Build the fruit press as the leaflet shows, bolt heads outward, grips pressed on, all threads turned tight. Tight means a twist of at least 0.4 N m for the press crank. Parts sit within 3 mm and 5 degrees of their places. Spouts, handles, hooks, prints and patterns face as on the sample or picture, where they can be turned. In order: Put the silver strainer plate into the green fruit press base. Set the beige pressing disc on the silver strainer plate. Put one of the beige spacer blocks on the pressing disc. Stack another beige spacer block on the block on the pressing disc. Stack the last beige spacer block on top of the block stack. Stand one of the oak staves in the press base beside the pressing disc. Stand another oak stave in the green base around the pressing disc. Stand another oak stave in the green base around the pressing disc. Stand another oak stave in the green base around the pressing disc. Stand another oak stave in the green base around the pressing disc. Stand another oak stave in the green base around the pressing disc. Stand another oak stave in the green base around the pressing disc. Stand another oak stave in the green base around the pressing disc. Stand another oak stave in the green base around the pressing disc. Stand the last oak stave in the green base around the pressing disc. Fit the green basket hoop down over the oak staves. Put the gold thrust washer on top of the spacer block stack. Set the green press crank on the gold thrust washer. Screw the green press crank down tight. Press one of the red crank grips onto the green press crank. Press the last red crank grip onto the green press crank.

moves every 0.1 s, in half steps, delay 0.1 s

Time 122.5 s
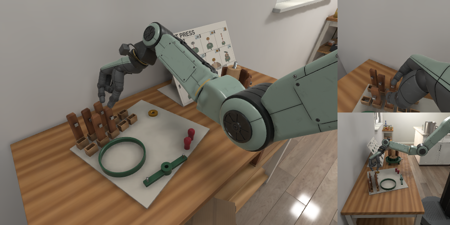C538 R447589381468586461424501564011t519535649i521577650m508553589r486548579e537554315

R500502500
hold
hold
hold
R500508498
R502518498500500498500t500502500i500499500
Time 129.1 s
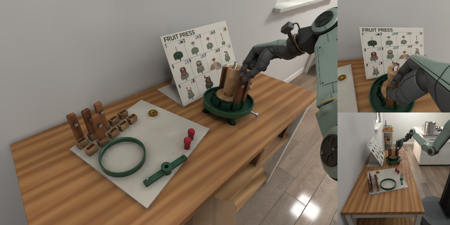C538 R566582406450587493489501599000t519544648i522569650m508554576r486552567e582566303

R500526500
R500520498
R500514500
hold
hold
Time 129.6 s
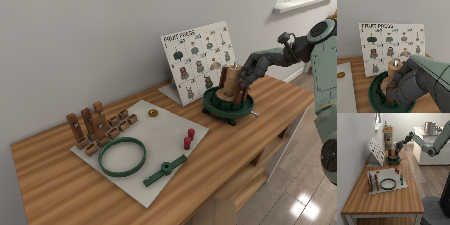C538 R566587406450587494489501599000t519544648i522569650m508554576r486552567e581567301

Rt502513496i502487495
R500500500t501504499i501496499
Rt500499500i500501500
hold
Rt500499500i500501500
Rt500499500
Rt500498500i499502500
R498492500
R500482500
R500470500t500499500i500501500m500498504r500498504
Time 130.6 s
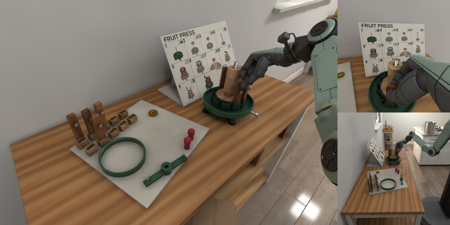C538 R566586406450587494489501599003t519541648i521572650m508554576r486552567e581567301

R497464496t500498500i500501500m500497505r500497507
R479462478502492498500i500501500m500499509r500497509
R457464460503482493500m500500507r500498507
R433470453504472491500r500500505
R415478456504464489500m500500503r500500503
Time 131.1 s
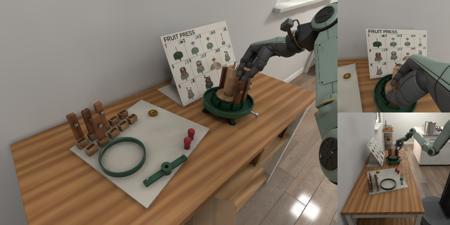C538 R562577401453588492483500599005t519539648i521574650m508552584r487548576e580567301

R400486462505456487500m500500503r500500502
R393492465507450486500t500498500i499502500
R391498466509444486500t500494500i499506500m500501502r500500501
R389500468512442487500t500492500i499508500m500501502
R388502470514440489500
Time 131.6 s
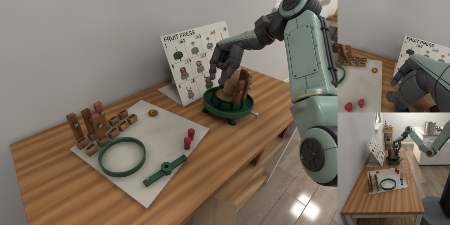C538 R536574390471594482444499583008t519537648i521575650m508552588r487548579e572566304

R388504472518436488500
R388508470518434490500
R388508472519434494500
R388510472522434497500
R390510472522434499500
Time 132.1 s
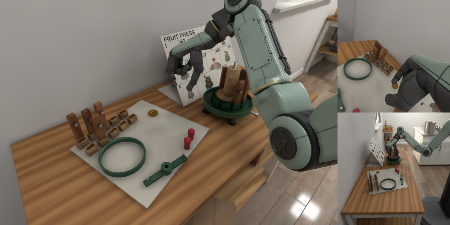C538 R506576382492599487406497535017t519531648i520582650m508553590r486548580e559562311

R390512472523434501500
R392514473521434504500
R394516473520436506500
R395516475518440508500
R395518477517444511500
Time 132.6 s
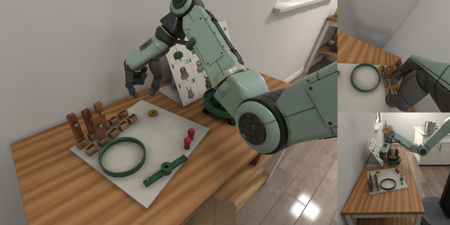C538 R476579375494600504404496473018t519531648i520582650m508553590r486548580e543556316

R395522479515448511500
R400526482513452512500
R407528485513458512500
R422528488510468510500
R439524492506476507500
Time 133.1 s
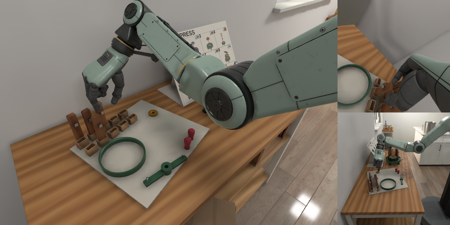C538 R448586370482598512428495431018t519531648i520582650m508553590r486548580e527545321

R467514497503486505500
hold
hold
hold
R500508500
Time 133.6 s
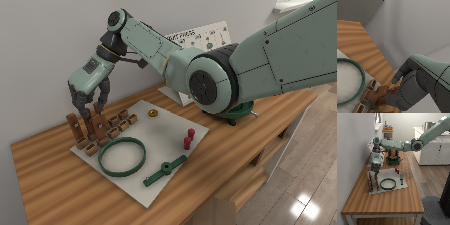C538 R439589369477596512437495422018t519531648i520582650m508553590r486548580e522540323

R500518500
R502528500
R502530502t500502500i500498500
R500522502t500505500i500495500
R500512500
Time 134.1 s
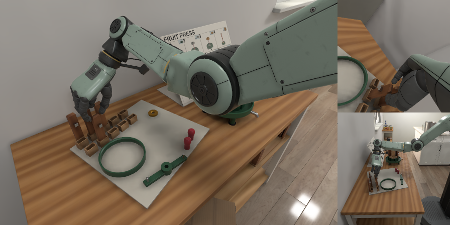C538 R439595369477596512437495422017t519531648i520581650m508553590r486548580e522540322

R500506500t500504500i500495500
Rt500499500i500499500
Rt501505499i501492498m500500498r500500499
Rt502513497i503486496m500499496r500500496
Rt502519495i503481494
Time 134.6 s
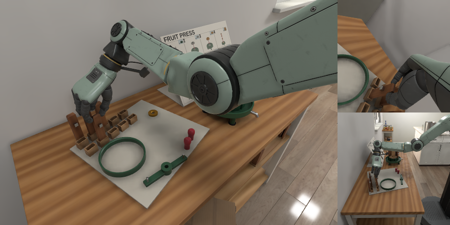C538 R439596369477596512437495422012t519534648i521577650m508553590r486548580e522540322

Ri503483495m500500496r500500496
Rt502519494i502482494m500500496r500500497
Rm500500496r500500497
R500498500m500500496r500501497
R500486500t502518495m500500496r500501497
